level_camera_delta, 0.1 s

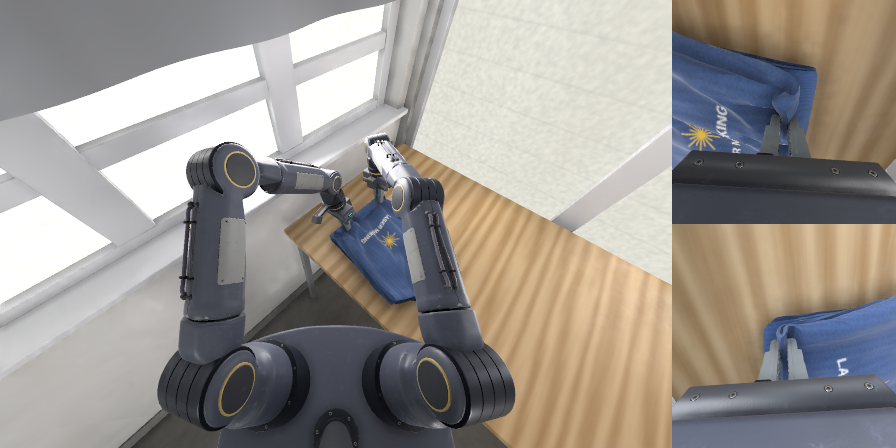R 168 690 613, 15 98 -15, 67 -21 -71, 8. L 36 690 483, 29 96 -2, -67 21 71, 9. Base. Head 0 54. Camera 754, 0 81 58, 100 0 0

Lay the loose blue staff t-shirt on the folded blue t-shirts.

R499502501500500500497 L500501500500500500497 B500500500 E500500
